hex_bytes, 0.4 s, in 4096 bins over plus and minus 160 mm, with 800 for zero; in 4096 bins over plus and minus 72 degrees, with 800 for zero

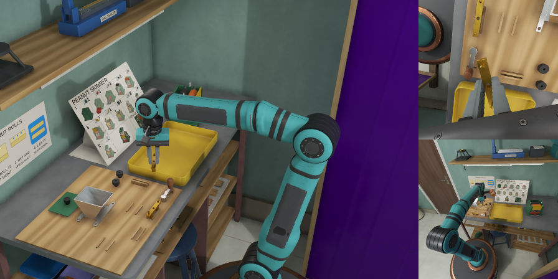R -173 983 1401, 0 100 -1, -100 0 -6, 13. Base. Camera 1146, 1 54 84, 100 -2 0

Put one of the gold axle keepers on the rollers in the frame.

2B96647837F380269AFFF800800800
